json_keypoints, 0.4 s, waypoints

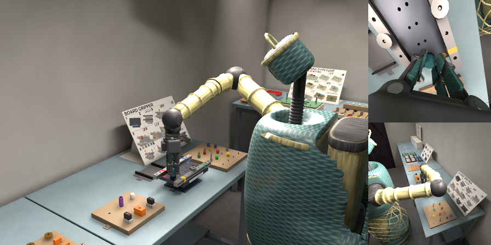R 558 -3 86, -1 0 -100, -71 71 0, 23. Base. Camera -265 1153 783, 52 -79 -32, -83 -55 0
{"arm": {"points": [558.5, -3.3, 205.8, 572.8, -18.5, 85.7, 542.5, 11.7, 85.9]}, "base": [0.0, 0.0, 0.000]}

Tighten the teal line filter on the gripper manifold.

{"arm": {"points": [558.6, -3.9, 205.6, 568.9, -19.0, 85.5, 546.8, 11.5, 85.7]}, "base": [-0.1, 0.1, 0.000]}
